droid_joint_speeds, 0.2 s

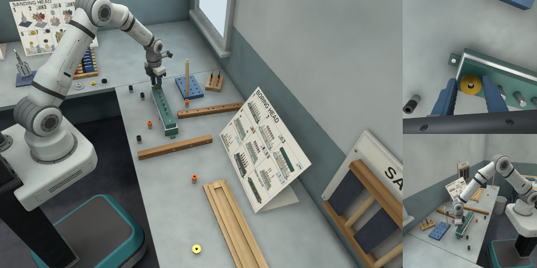R joints -10 46 94 0 41 -168, 633 100 93, 0 0 -100, -4 -100 0, 36. Torso joints 552. Base. Camera -95 -858 1019, 51 45 -73, 69 -72 4

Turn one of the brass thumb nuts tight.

[0.00, 0.00, -0.01, -0.01, 0.01, 0.00, 0.67, 0.000, 0.000, 0.000, 0.00]
